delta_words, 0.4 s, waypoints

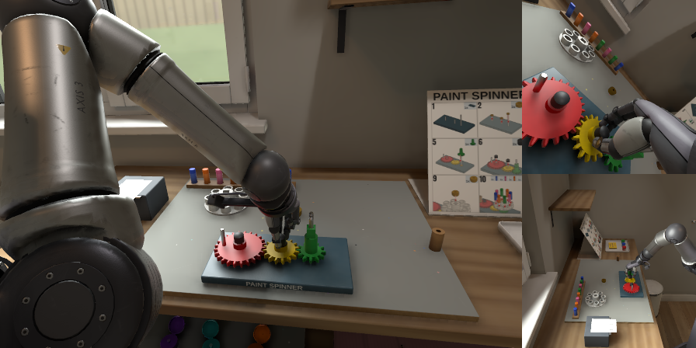R 15 363 485, 0 100 0, 34 0 94, 15, tips 13 23 105, 20 50 106, 5 50 105, -8 34 55. Base. Camera 435, -3 43 90, 100 6 0

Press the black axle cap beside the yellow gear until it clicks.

R up 5 tipaway 0 close 3t500501500i500499500m500498499r500500499 B500500500
